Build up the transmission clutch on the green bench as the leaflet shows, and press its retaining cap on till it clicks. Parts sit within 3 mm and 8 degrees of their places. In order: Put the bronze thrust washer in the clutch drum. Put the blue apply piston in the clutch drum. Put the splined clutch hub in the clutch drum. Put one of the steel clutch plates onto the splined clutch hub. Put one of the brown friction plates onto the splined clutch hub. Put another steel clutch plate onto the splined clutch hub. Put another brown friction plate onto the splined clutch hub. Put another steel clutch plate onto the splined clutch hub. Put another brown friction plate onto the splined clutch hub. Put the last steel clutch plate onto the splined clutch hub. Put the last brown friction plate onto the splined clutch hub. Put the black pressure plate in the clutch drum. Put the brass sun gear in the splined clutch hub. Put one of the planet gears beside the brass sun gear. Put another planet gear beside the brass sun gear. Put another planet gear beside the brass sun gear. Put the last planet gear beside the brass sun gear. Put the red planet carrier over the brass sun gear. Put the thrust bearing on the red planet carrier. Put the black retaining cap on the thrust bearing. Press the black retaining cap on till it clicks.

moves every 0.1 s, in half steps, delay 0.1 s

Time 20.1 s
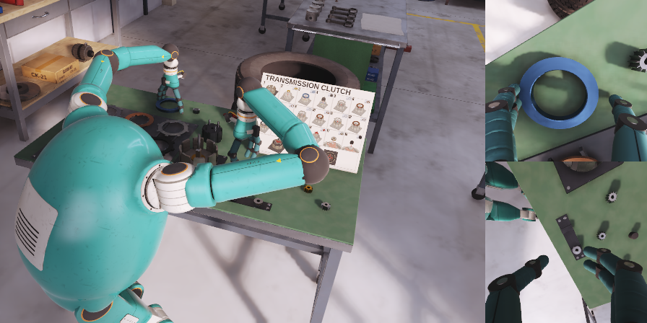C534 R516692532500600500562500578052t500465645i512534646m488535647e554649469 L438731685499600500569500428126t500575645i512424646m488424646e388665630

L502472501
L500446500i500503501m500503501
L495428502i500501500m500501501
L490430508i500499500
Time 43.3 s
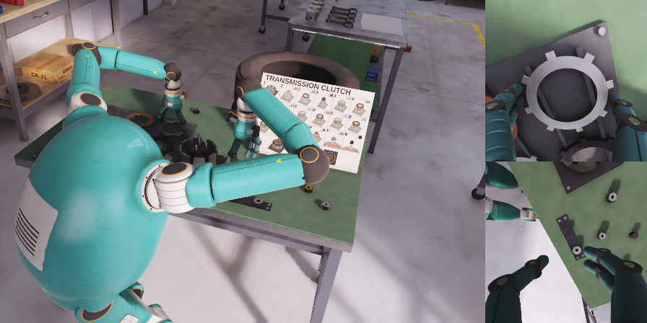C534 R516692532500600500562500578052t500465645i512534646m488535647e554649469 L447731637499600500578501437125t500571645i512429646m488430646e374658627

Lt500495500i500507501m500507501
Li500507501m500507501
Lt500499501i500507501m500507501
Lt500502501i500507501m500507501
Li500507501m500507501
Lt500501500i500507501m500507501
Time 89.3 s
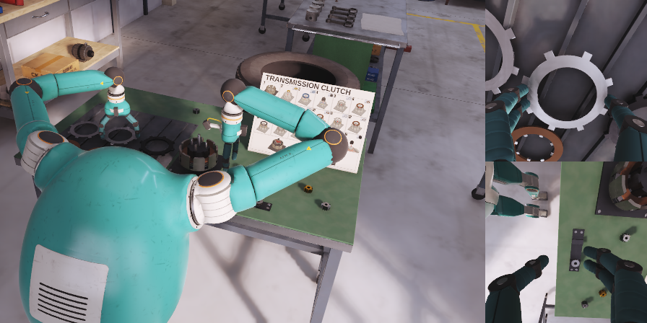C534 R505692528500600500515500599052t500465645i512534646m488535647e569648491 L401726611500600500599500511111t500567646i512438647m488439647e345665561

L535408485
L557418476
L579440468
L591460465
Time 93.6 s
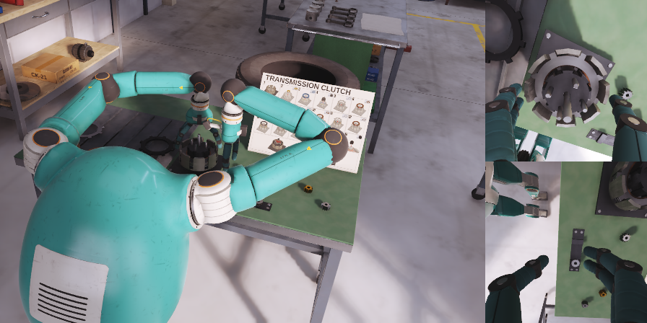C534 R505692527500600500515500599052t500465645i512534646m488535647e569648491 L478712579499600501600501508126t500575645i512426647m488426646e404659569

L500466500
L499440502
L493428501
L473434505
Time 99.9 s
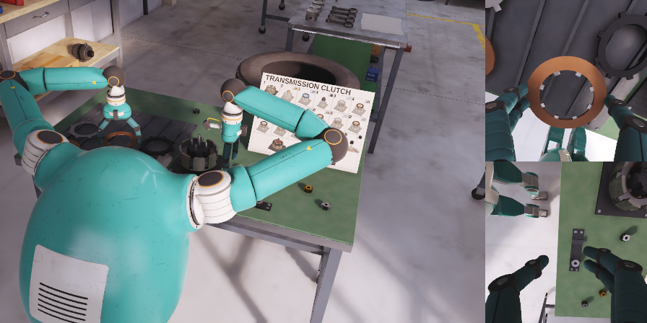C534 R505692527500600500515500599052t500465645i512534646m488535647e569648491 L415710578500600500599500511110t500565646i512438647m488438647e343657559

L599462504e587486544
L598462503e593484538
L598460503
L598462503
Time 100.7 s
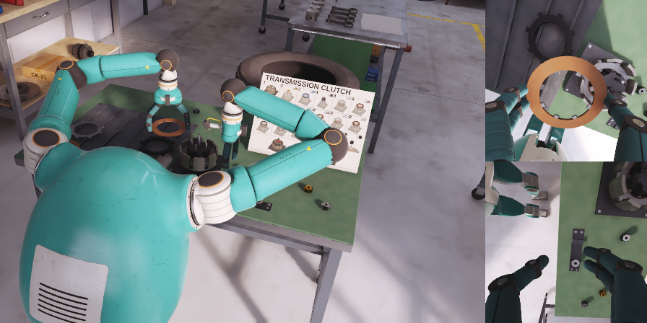C534 R505692527500600500515500599052t500465645i512534646m488535647e569648491 L457694579500600500599500511110t500565646i512438647m488438647e385650570

L594484501
L586514504500500500500
L565544503
L537566501
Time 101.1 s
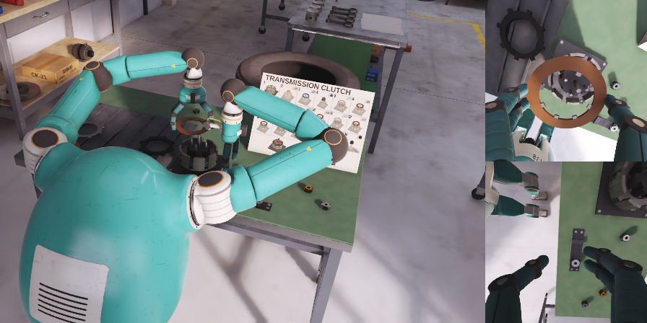C534 R505692527500600500515500599052t500465645i512534646m488535647e569648491 L475696580499600500599501511110t500565646i512438647m488438647e403651568

L515566500
L504548502
L500526500
hold
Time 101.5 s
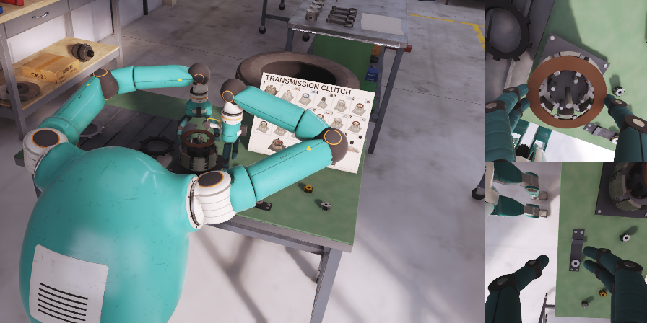C534 R505692527500600500515500599052t500465645i512534646m488535647e569648491 L477706580500600500599500511110t500565646i512438647m488438647e403657569

L498502499
hold
L500500500
L503506499
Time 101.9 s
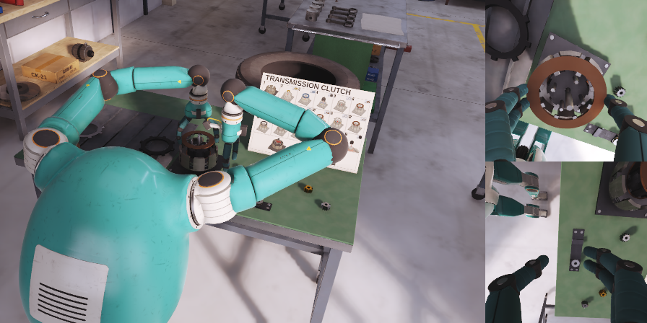C534 R505692527500600500515500599052t500465645i512534646m488535647e569648491 L477706580500600500599500511110t500565646i512438647m488438647e403657569

L505514498501502503500
L503522497
L503522499
L500518500
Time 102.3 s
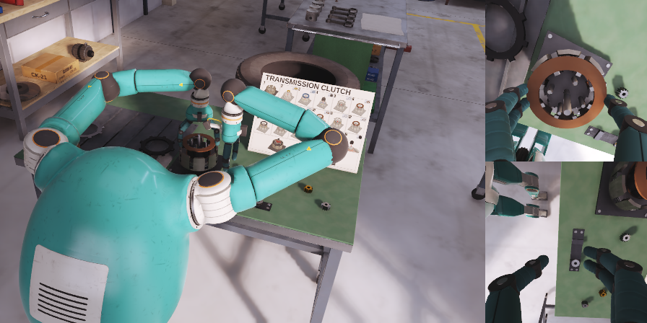C534 R505692527500600500515500599052t500465645i512534646m488535647e569648491 L478710579499600500599501510110t500565646i512438647m488438647e404659569

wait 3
L500500500t500492502i500506501m500506501
Lt500499500i500500501m500500501
Lt500502500i500498500m500498500
Lt500503500i500497500m500497500
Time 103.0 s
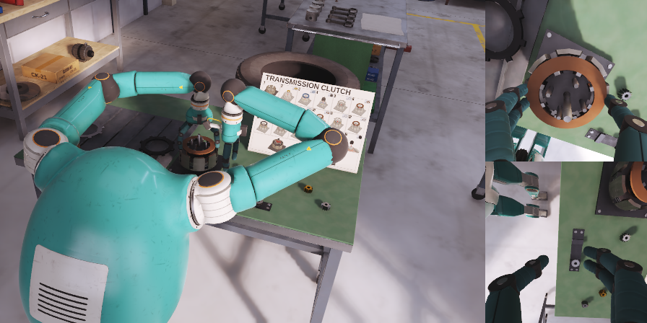C534 R505692527500600500515500599052t500465645i512534646m488535647e569648491 L478712579499600501599501510113t500566646i512436647m488437647e404659569

Lt500504500i500497500m500497500
Lt500507500i500493500m500492500
Li500492500m500491500
hold
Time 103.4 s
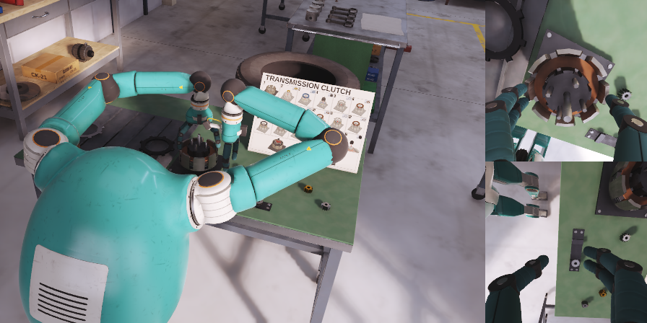C534 R505692527500600500515500599052t500465645i512534646m488535647e569648491 L478711579499600501599501510125t500573646i512431647m488431647e404659569

hold
hold
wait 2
L500484500
L500464500
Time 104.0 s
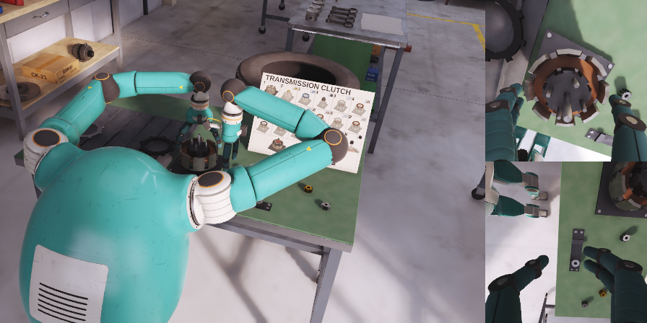C534 R505692527500600500515500599052t500465645i512534646m488535647e569648491 L478710579499600500599501510126t500575646i512426647m488426647e404659569

L497438501
L490424502
L470436513
L444462523
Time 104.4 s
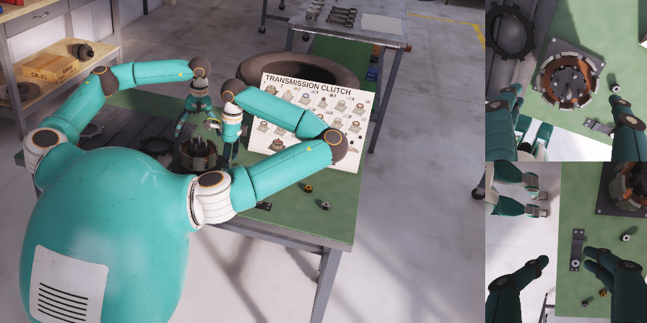C534 R505692527500600500515500599052t500465645i512534646m488535647e569648491 L475697581499600501599501510126t500575646i512426647m488426647e402652568

L420488531
L407508535
L399516538e403506504
L397518539500500500500
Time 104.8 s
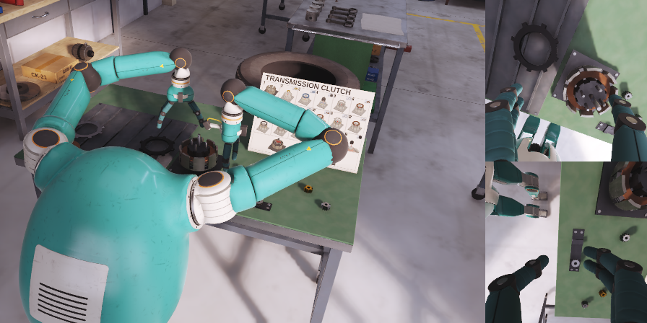C534 R505692528500600500515500599052t500465645i512534646m488535647e569648491 L456697588499600501599501510126t500575646i512426647m488426647e385652570

L397516539
L397518539
L397516539
L397518539
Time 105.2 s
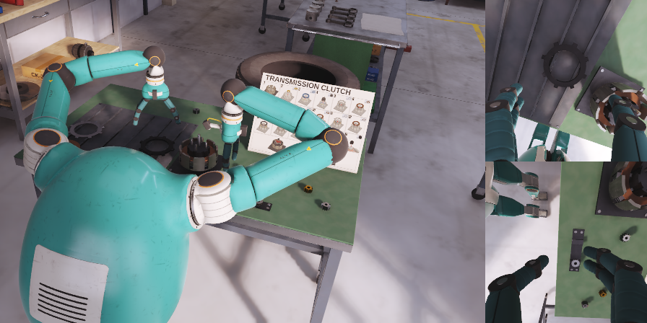C534 R505692527500600500515500599052t500465645i512534646m488535647e569648491 L434700596500600500599500510126t500575646i512426647m488426647e365655568

L398516539
L397516539
L396516540
L396518540500498500500
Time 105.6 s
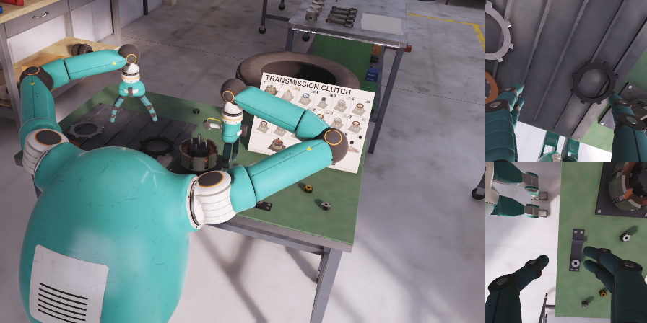C534 R505692527500600500515500599052t500465645i512534646m488535647e569648491 L414703603500600500599500510126t500575646i512426647m488426647e354656564

L397518539e449500472
L397518539e455498473
L397516539e460498473
L398516539502500501500e468504479
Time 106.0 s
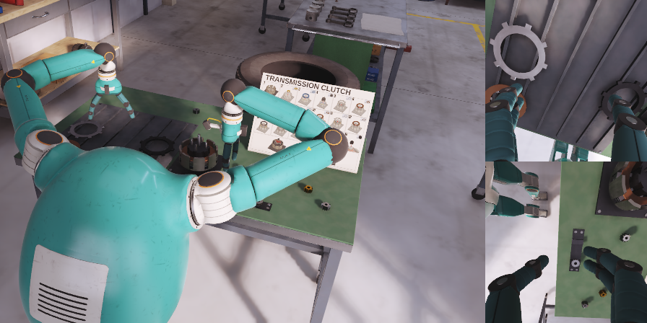C534 R505692527500600500515500599052t500465645i512534646m488535647e569648491 L389708613500600499599500511126t500575646i512426647m488426647e340657557

L398516539e472508480
L404518537e480506486
L416522530
L436522524
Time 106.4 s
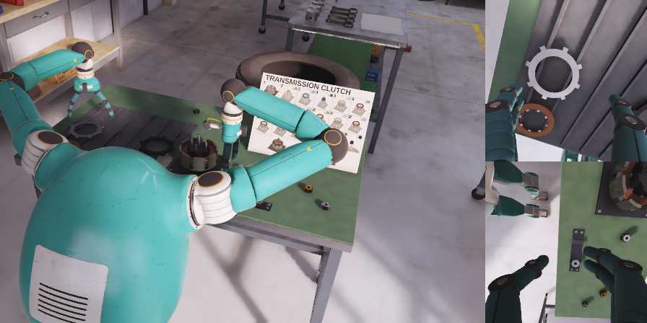C534 R505692527500600500515500599052t500465645i512534646m488535647e569648491 L369711620500600500599500511126t500575646i512426647m488426647e336658554

L461528513
L483528508
L495518502
hold
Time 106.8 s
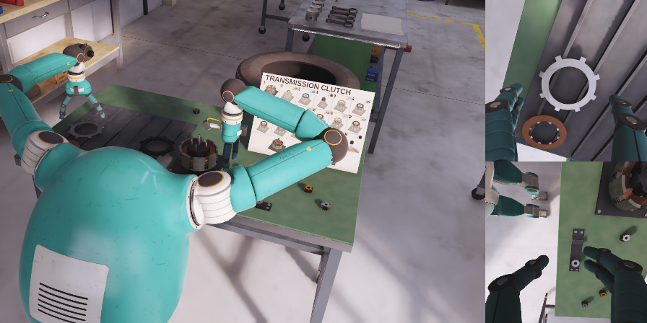C534 R505692527500600500515500599052t500465645i512534646m488535647e569648491 L363717622500600500599500511126t500575646i512426647m488426647e335660553

hold
L503510499
L503524497
L505544494
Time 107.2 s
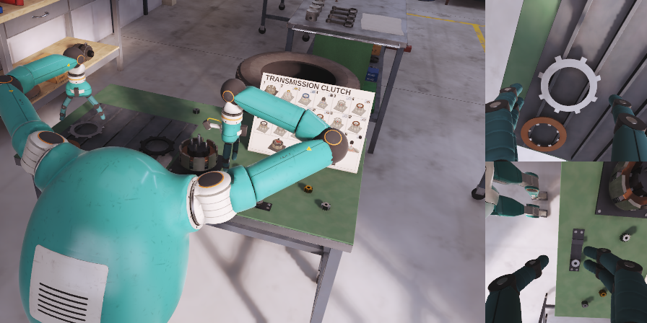C534 R505692527500600500515500599052t500465645i512534646m488535647e569648491 L364719622500600500599500511126t500575646i512426647m488426647e335661553

L503556493
L502550495
L501538498
L502526501
